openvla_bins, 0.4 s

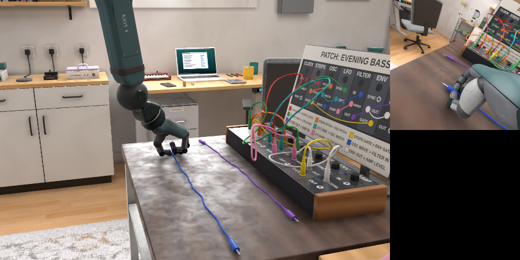R -64 75 1084, -8 86 50, 95 -9 30, 0, tips 18 36 105, 19 55 106, 7 43 71. Camera 1188, -1 -96 -28

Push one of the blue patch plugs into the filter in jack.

128 128 128 128 128 128 0 127 123 132 127 133 132 128 128 125
